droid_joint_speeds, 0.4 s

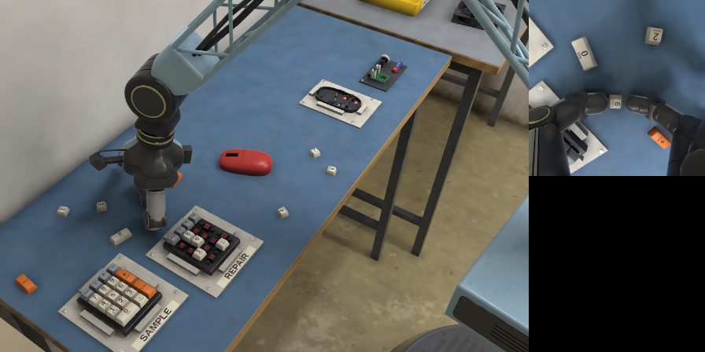R joints -28 38 2 99 5 32 56, 689 389 9, 13 16 -98, 87 -50 3, 20, tips 0 -23 158, 30 125 157, 0 20 160, -30 125 157. Torso joints 433. Base. Camera 83 747 780, 47 -53 -71, -74 -67 1

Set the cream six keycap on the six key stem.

[0.00, 0.03, 0.00, 0.00, 0.00, -0.02, 0.00, 0.87, 0.000, 0.000, 0.000, 0.000, 0.000, 0.000, 0.000, 0.000, 0.000, 0.000, 0.000, 0.000, 0.000, 0.000, 0.000, 0.000]
